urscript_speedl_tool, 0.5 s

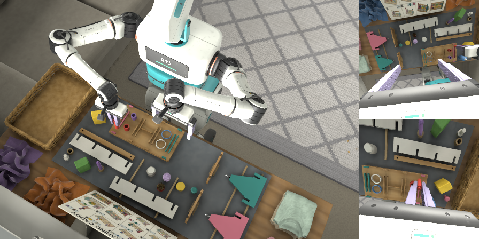R -245 1446 708, -1 100 -1, -89 0 45, 14. L 11 1193 566, 0 100 0, -87 0 49, 128. Base. Camera 1583, 3 89 45, 100 -3 0

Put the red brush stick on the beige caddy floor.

speedl(in_tool([-0.057, -0.045, 0.006, 0.00, 0.00, 0.00]), a=5) # right
rq_move(242) # right
speedl(in_tool([0.000, 0.000, 0.000, 0.00, 0.00, 0.00]), a=5) # left
rq_move(0) # left
set_base([0.000, 0.000, 0.000])
